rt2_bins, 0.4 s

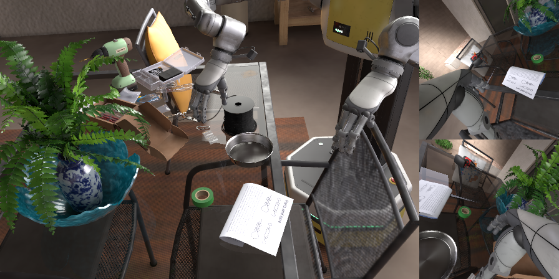R 667 -117 886, 0 0 -100, 100 5 0, 91, tips 10 -4 134, 26 103 135, 6 103 135, -11 43 71. L 601 302 971, 0 0 -100, -100 0 0, 104, tips 9 10 133, 25 -112 135, 6 -113 135, -11 -113 131. Camera 1313 649 1554, -50 -61 -61, -73 67 -8

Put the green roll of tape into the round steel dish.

0 177 175 101 128 129 137 42 129 131 128 128 128 129 128 127 128 129 128 128 128 128 128 128 128 128 0 128 128 128 128 128 128 128 128 128 128 128 128
